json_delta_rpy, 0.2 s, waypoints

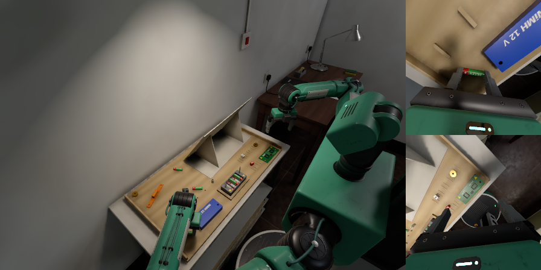R 355 -329 196, 1 0 -100, -69 -73 -1, 110. L 434 306 36, 0 0 -100, -86 -50 0, 48. Camera 137 567 882, 47 -59 -65, -79 -62 -1

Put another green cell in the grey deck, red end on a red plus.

{"left": {"position": {"x": -0.2, "y": -3.0, "z": 10.2}, "rotation": {"roll": 0.0, "pitch": -0.1, "yaw": 0.0}, "grip": 0.39}}
